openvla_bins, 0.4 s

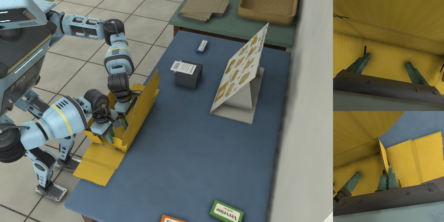R -220 116 1162, 14 74 66, -45 64 -62, 3. L -153 34 1284, 18 72 67, -35 68 -64, 99. Base. Camera 1755, -1 -68 -73

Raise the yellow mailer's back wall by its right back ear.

131 138 141 128 134 136 8 128 128 128 128 128 128 230 128 128 128
